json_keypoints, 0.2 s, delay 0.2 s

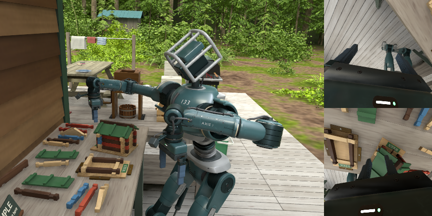R 423 -387 202, -1 1 -100, -8 -100 -1, 37. L 362 357 238, 0 0 -100, 0 -100 0, 110. Base. Camera 810 1085 722, -46 -84 -29, -88 47 4
{"right": {"points": [424.1, -387.8, 321.8, 425.4, -358.1, 202.1, 420.9, -415.2, 201.6]}, "left": {"points": [361.9, 358.0, 357.9, 362.1, 292.4, 238.1, 362.2, 422.4, 237.6]}, "base": [0.0, 0.0, 0.000]}

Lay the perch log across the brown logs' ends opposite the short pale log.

{"right": {"points": [392.4, -449.9, 324.0, 406.4, -425.6, 203.9, 375.2, -473.5, 204.1]}, "left": {"points": [362.0, 357.8, 357.9, 362.3, 292.4, 238.1, 362.3, 422.4, 237.6]}, "base": [-0.1, 0.1, 0.000]}
